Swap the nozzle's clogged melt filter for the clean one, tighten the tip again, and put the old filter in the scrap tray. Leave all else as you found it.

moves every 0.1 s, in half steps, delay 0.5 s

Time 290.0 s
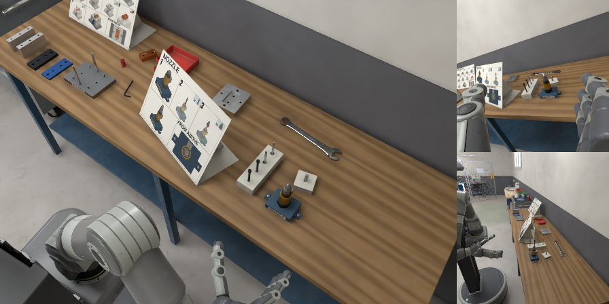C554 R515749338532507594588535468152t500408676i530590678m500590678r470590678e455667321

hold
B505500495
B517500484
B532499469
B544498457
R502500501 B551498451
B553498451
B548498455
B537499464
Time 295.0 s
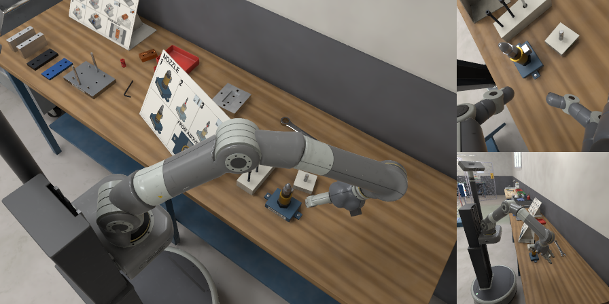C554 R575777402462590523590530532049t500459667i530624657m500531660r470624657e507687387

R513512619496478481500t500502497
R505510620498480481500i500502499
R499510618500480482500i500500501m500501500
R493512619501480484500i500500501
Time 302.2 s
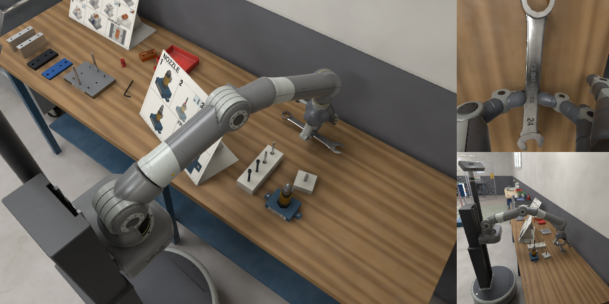C554 R583802489505600506567492574016t500478658i530597675m500517662r470596675e500708432

hold
R500498498
R502498492500506500500
R506498483500516502500
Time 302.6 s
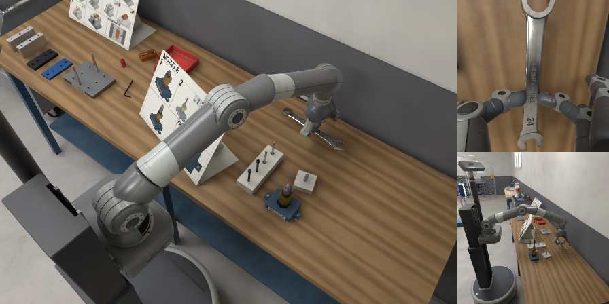C554 R583798488505600506567492574016t500478658i530596676m500517662r470596676e500706431

R513500466500530502500
R520502453499540504500
R524500444501548506500
R525500440501554506500
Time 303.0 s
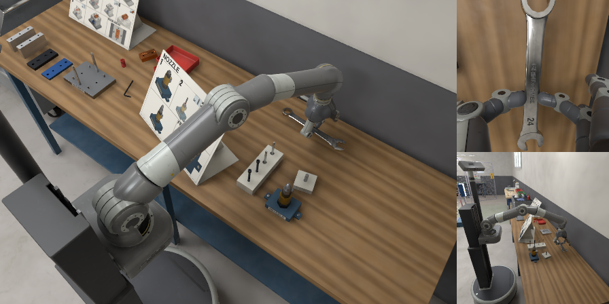C554 R583798488505600506568492573016t500478658i530596676m500517662r470596676e500706431

R526500438499556506500
R525500440499556506500
R526502438499556504500
R526502436499554504500t500513493i500499500m500476484r500499501
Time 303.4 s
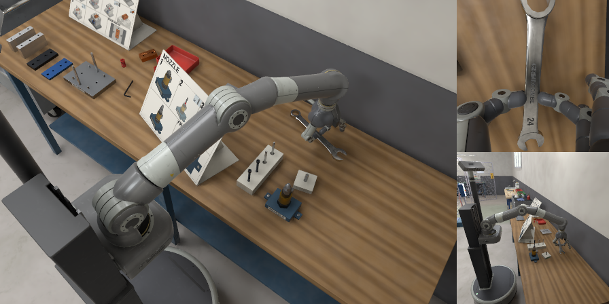C554 R587799480504600505584494554016t500478658i530596676m500517662r470596676e501705430

R524500438497554503500
R523500439497554503500
R519502439497554503500
R516502436497556505500
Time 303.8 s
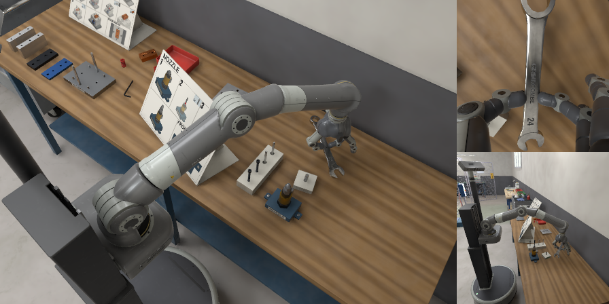C554 R593799467501600503599498514016t500478658i530596676m500517662r470596676e504706426

R512500435495556503500
R507500438495554503500
R501498439495554503500
R498500434495554503500
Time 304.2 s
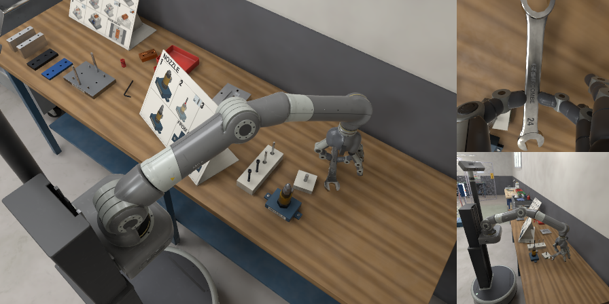C554 R598800453499600502596501472016t500478658i530595676m500517662r470595677e507708422

R495500436495554503500
R491500437493554503500
R489500436494556501500
R487498436494556501500
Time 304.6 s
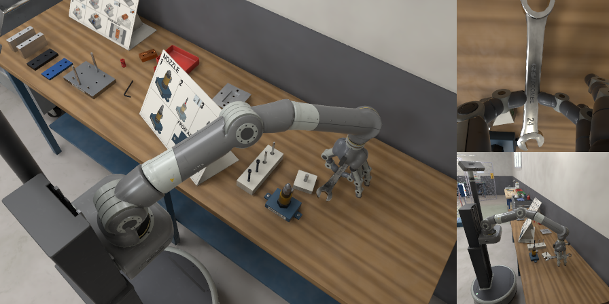C554 R600801439496600500575502434016t500478658i530595676m500517662r470595677e509708419

R485498435493554503500
R485500435493554503500
R485500435491554502500
R485498435492554500500
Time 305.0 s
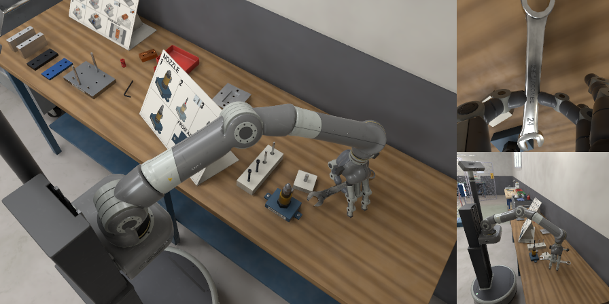C554 R599801425494600498541500409016t500478658i530595676m500517662r470595677e509706417

R484498439492550500500
R487498446494544501500
R490500461496532501500
R495500476496520501500
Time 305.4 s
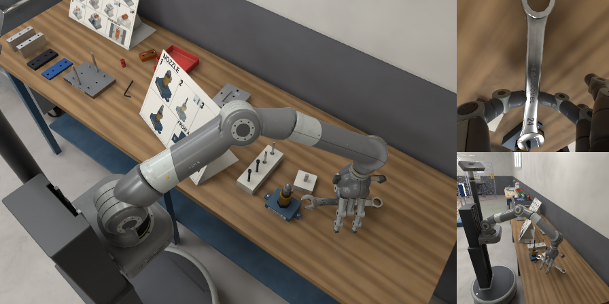C554 R596801410491600496499496400016t500478658i530595676m500517662r470595677e508703415

R496498489
R498496498498502500500
hold
R500498502500500500500
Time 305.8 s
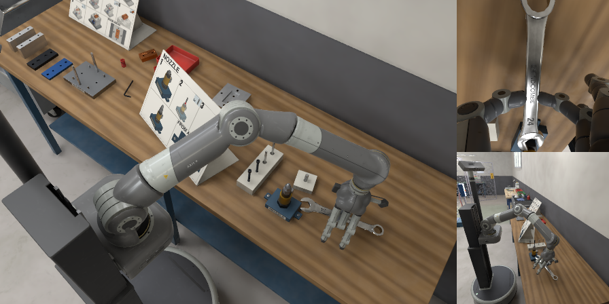C554 R593802398489599495463491408016t500478658i530595676m500517662r470595677e508701415

hold
hold
R496502501
R491508504
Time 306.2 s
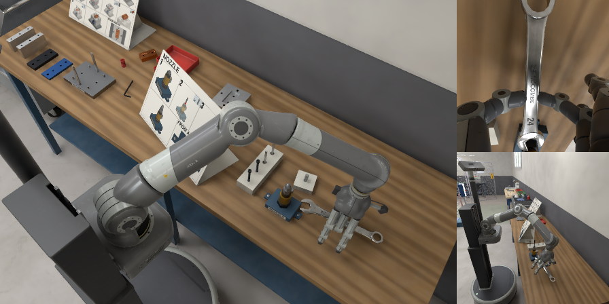C554 R592802395489599494457490410016t500478658i530595676m500517662r470595677e508702415

R481516510500502500500
R475522513
R479522510
R489520504
R496514501
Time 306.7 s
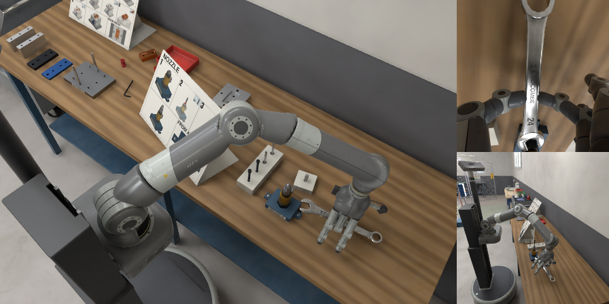C554 R592802396489599494457490410016t500478658i530595676m500517662r470595677e507702415

R500508502t500509496m500481488
Rt500503499m500493497
Rt500499500m500501500
Rt500498500m500502500
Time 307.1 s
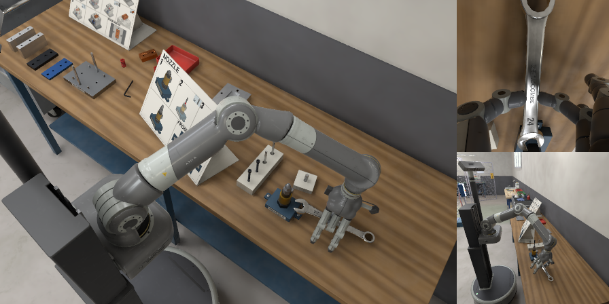C554 R588807398489599494456490411016t500478658i530595676m500517662r470595677e506701418

Rt500496500m500504500
Rt500495500m500505500
Rt500491500i500514492m500511499r500515492
Rt500494499i500520489r500520488
